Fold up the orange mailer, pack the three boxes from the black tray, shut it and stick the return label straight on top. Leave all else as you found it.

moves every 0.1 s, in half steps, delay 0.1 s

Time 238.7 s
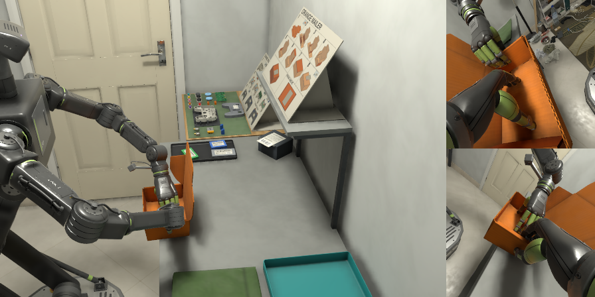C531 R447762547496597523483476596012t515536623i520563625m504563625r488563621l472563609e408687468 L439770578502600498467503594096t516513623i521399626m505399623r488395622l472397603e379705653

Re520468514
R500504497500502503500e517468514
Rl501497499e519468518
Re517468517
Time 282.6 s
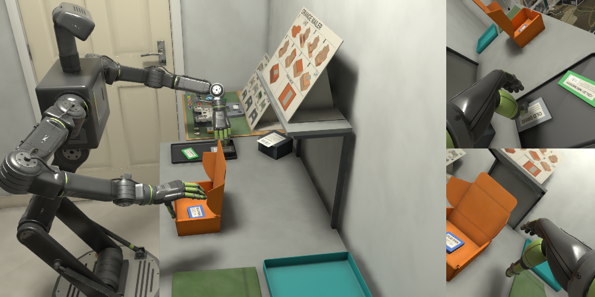C531 R467722529548585521578447533096t515490624i521604625m504604625r487605622l472603603e368655477 L488751678500600501486499599034t516474623i521427625m504424625r488417622l473423610e418691718

L437482412497488500500t500498500i500504500m500505500r500505500
L436484411499490502500t500496500i500506500m500505500r500505500l500503500
L437482412499490502500t500496500i500506500m500505500r500505500l500504500
L437484412499488502500i500505500m500505500r500505500l500504500
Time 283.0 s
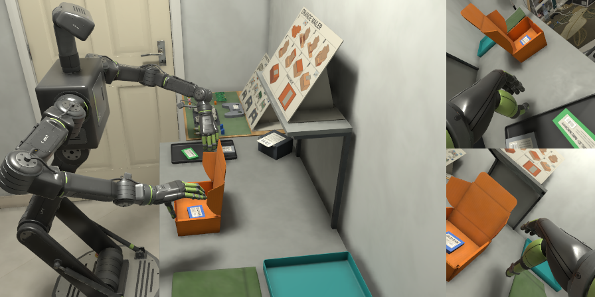C531 R467722529548585521578447533096t515490624i521604625m504604625r487605622l472603603e368655477 L474747659500600501478499598027t515473624i521432626m504430625r488424622l473427610e411691724

L437484412498488499500t500496500i500506500m500505500r500505500l500504500
L439484414498488499500t500496500i500506500m500505500r500505500l500505500
L439484414499488502500t500496500i500506500m500505500r500505500l500505500
L447486410499490502500t499496500i500506500m500505500r500505500l500505500e527516468
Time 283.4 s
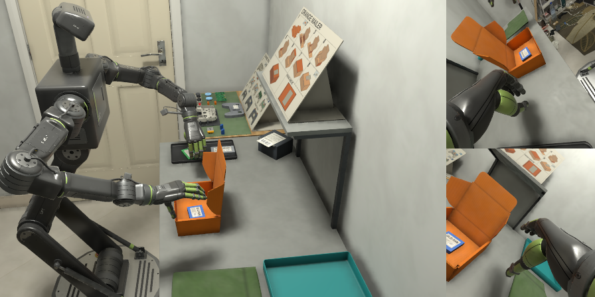C531 R467722529548585521578447533096t515490624i521604625m504604625r487605622l472603603e368655477 L463744641501600501470499595017t516469625i521439626m504435625r488429622l473432610e411692723

L458486403500494500500t499496500i500506500m500505500r500505500l500506500
L480490398t500496500i500506500m500505500r500505500l500506500
L501494398500502500500t500495500i500506500m500505500r500505500l500506500
L514496398500504500500t500495500m500506500r500505500l500506500
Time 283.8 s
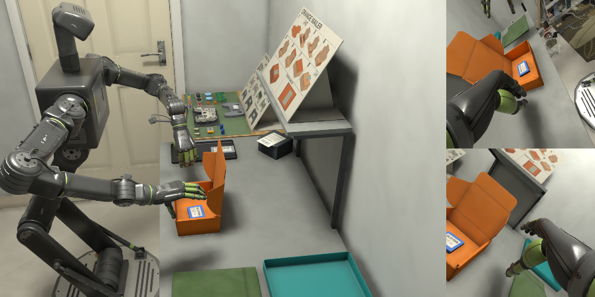C531 R467722529548585521578447533096t515490624i521604625m504604625r487605622l472603603e368655477 L455742617500600501466499594004t515464625i521446626m504442626r488436622l473440610e419697713

L520498397498506499500t500495500m500506500r500505500l500506500
L523498397498508499500i500502499m500501499r500507500
L523500400498508499500t501492497i500504498m500502498r500509500
L526510405498508499500t501487495i499507497m500503498
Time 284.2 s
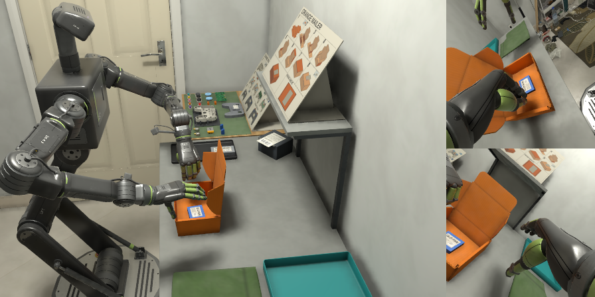C531 R467722528548585521578447533096t515490624i521604625m504604625r487605622l472603603e368655477 L460742594500600501470499595000t515460625i521449626m504447625r488443622l473446610e430701691

L533526413498510499500t502485494i499509497m500504499
L542554439498512499500t502487495i499509497
L545574467498514499500
L529570490498510499500
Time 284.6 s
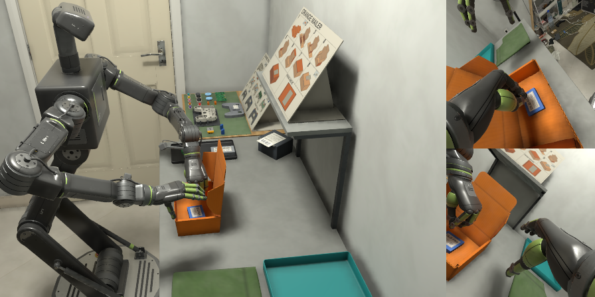C531 R467722528548585521578447533096t515490624i521604625m504604625r487605622l472603603e368655477 L468751577499600501479499598000t514456623i521449626m504449624r488449622l473447610e434701671

L509554502
L499538504e494510495
L497524503
L497512503
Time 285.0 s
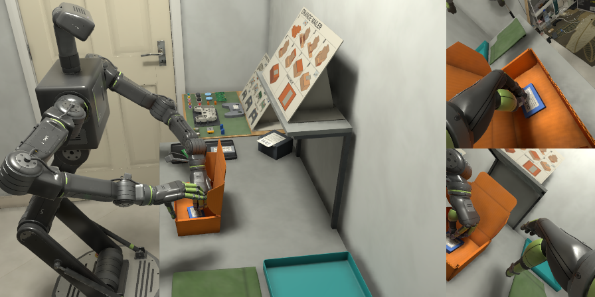C531 R467722529548585521578447533096t515490624i521604625m504604625r487605622l472603603e368655477 L470762576500600501482499598000t514457623i521449626m504450624r488449622l473447610e432704666

hold
hold
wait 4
L499498504
hold
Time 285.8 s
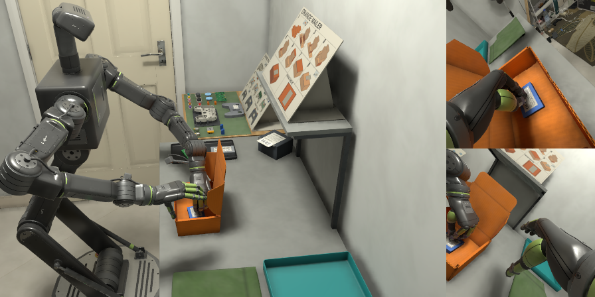C531 R467722528548585521578447533096t515490624i521604625m504604625r487605622l472603603e368655477 L470763576500600500482500598000t514457623i521449626m504450624r488449622l473447610e432705665

hold
hold
L486454501500498500500t502490496i499507497m500501499
L472414506500496500500t501497498i500501498m500498500r500497500l499497500
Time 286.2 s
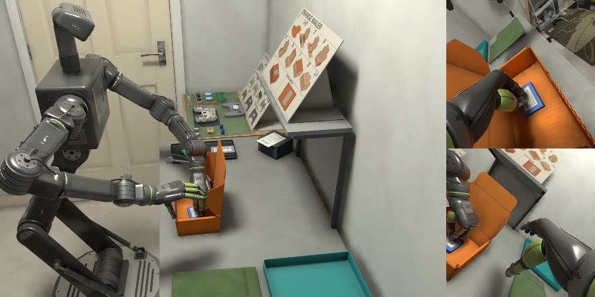C531 R467722528548585521578447533096t515490624i521604625m504604625r487605622l472603603e368655477 L470763576500600501481499598000t514457623i521449626m504450624r488449622l473447610e432705666

L464408522498494499500t501515501i500488501m500487502r499483501l499485500
L454426543500492500500t501508501i500493500m500493501r500493500l499493500
L458452569500490500500t500518501i500484500m500485500r500491499l501490500
L468474593500492500500t500505500i500495499m500496499r500498499l501497499
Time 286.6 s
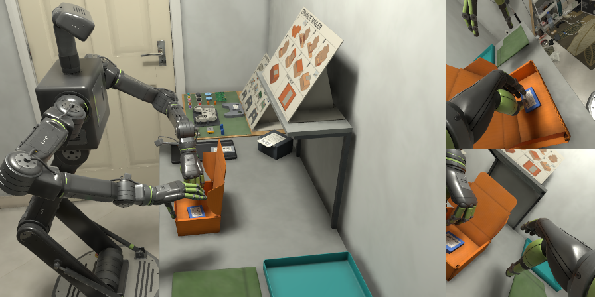C531 R467722528548585521578447533096t515490624i521604625m504604625r487605622l472603603e368655477 L462745583501600500476500597010t515466624i521441626m504441626r487438622l472437610e434701676

L473490602500494503500t500514500i500486500m500487500r500488500l501489500
L473492605500492503500t500504500i500496500m500496500r500494500l500494500
L476494605502492501500t500515500i500486500m500485500r500489500l500484500
L482494604t500504500i500497500m500496500r500495500l500493500e458478589
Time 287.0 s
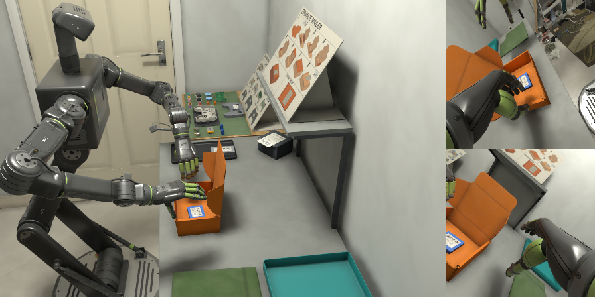C531 R467722529548585521578447534096t515490624i521604625m504604625r487605622l472603603e368655477 L456742605501600500470501595033t515477624i521429626m504430625r487430621l473428610e427701697

L501498602t500514500i500486500m500486500r500485500l500486499e460470581
L524502600t500503500i500497500m500497500r500494500l500495500e464470566
L542504594499504502500t500512500i500488500m500488500r500487500l500489498
L553506593500508500500t500504500i500497500m500497500r500496500l500498500
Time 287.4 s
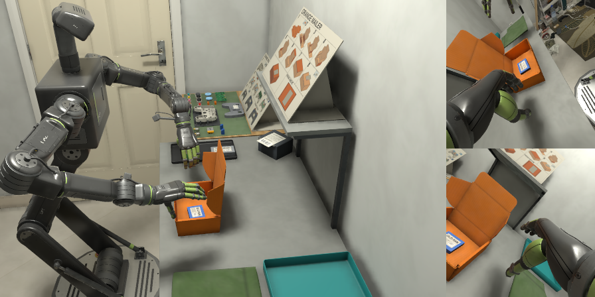C531 R467722529548585521578447533096t515490624i521604625m504604625r487605622l472603603e368655477 L458742627500600500469500595055t515488624i521418626m504418625r487418622l473414609e418695715

L556506590500510500500t500508500i500492500m500492500r500492500l500498500
L556504590500510500500t500505500l500497499
L556506590500510500500
L556506590500508500500i500498500m500498500r500498500
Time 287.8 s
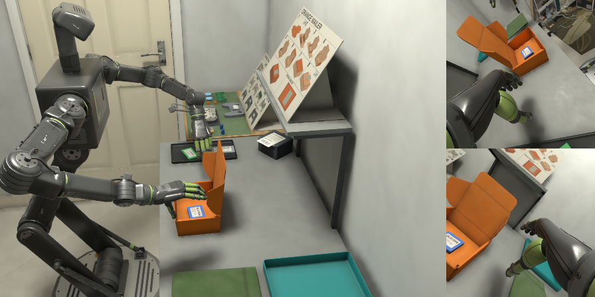C531 R467722529548585521578447533096t515490624i521604625m504604625r487605622l472603603e368655477 L471744647500600500477500597071t515496625i521410626m504410625r487409622l473409608e414691722

L554506589501508498500t500501500
L554506589501510498500t500501500m500499500
L556506590501510498500
L554508589501510498500t500501500i500499500m500499500r500499500
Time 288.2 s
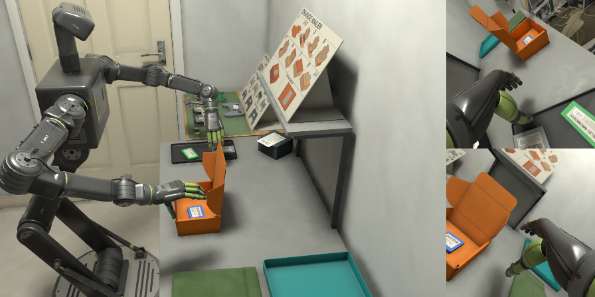C531 R467722529548585521578447533096t515490624i521604625m504604625r487605622l472603603e368655477 L483746667500600500483500599074t515498625i521409626m504409625r487408622l473407608e414690722

L549520585501508498500
L540540580501506498500
L522566562
L506578543503502500500
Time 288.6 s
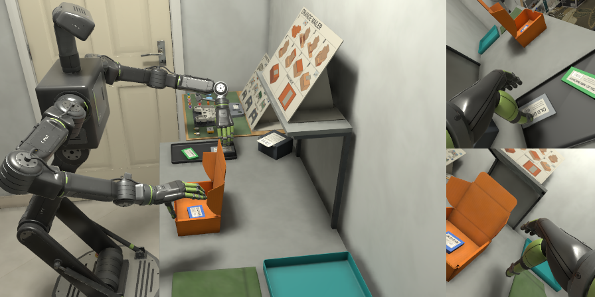C531 R467722529548585521578447533096t515490624i521604625m504604625r487605622l472603603e368655477 L494752684501600499489501599075t515499625i521408626m504408625r487407622l473407608e421690716

L497554523
L496518507
hold
hold
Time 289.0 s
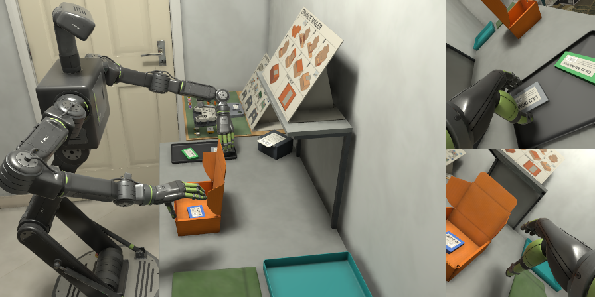C531 R467722529548585521578447534096t515490624i521604625m504604625r487605622l472603603e368655477 L494762688500600500490500599075t515499625i521408626m504408625r487407622l473407608e423694710

L499512502
L502526501
L500526500
L500518500
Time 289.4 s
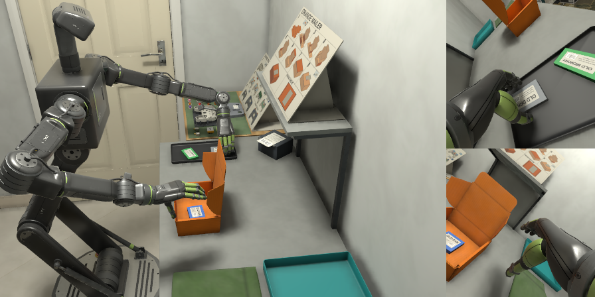C531 R467722529548585521578447533096t515490624i521604625m504604625r487605622l472603603e368655477 L494766688500600500490500599076t515499625i521408626m504408625r487407622l473407608e424695708

L497510500
L497502500
hold
Lt500496500i500503500m500505500r500505500l500507502
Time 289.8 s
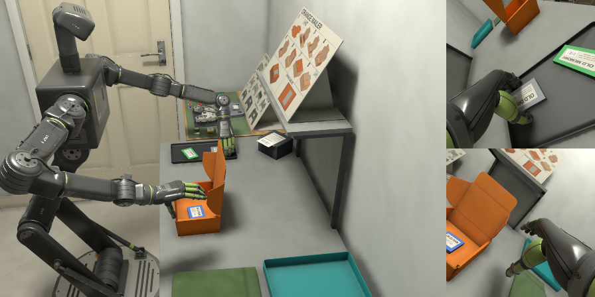C531 R467722529548585521578447534096t515490624i521604625m504604625r487605622l472603603e368655477 L494768688500600500490500599076t515499625i521408626m504408625r487407622l473407608e425695706

Ll500510502
Lt500496500m500505500r500505500
Lt500496500i500503500m500505500r500505500l500505500
Lt500496500m500505500r500505500l500503500
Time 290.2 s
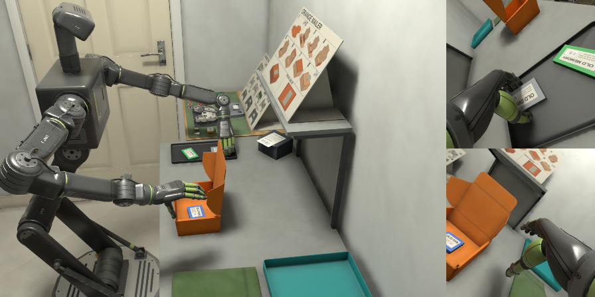C531 R467722529548585521578447533096t515490624i521604625m504604625r487605622l472603603e368655477 L494768688500600500490500599068t515495625i521411626m504413625r487413622l473417610e425695706

Lt500496500i500503500m500505500r500505500l500503500
Lt500496500i500503500m500505500r500505500l500504500
Lt500496500m500501500r500505500
Lt500496500i500503500m500499500r500505500l500503500
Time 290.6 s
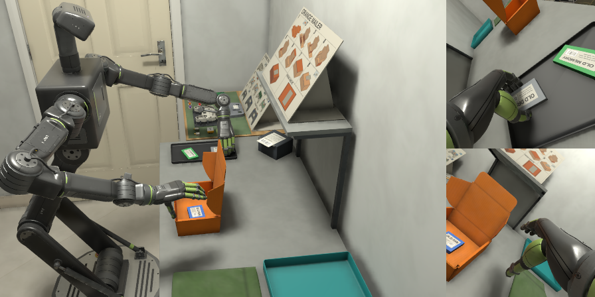C531 R467722529548585521578447533096t515490624i521604625m504604625r487605622l472603603e368655477 L494768688500600500490500599058t515490625i521415626m504419625r487419622l473421609e425695706

Lt500501500i500503500r500501500l500504500
Li500504500
Ll500504500
Li500504500l499504500
Li500505500l499504500
